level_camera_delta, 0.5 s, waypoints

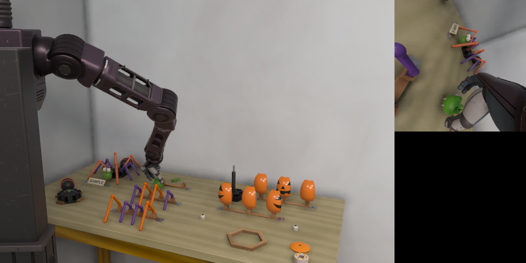R -162 571 1486, 35 90 25, -64 4 77, 58, tips 13 4 104, 20 75 105, 5 75 105, -8 34 55, -18 33 50. Base. Camera 611, 0 24 97, 100 0 0

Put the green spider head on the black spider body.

R506514504500500500501t498499500i499501500m500500500r500500500l501500500 B500500500
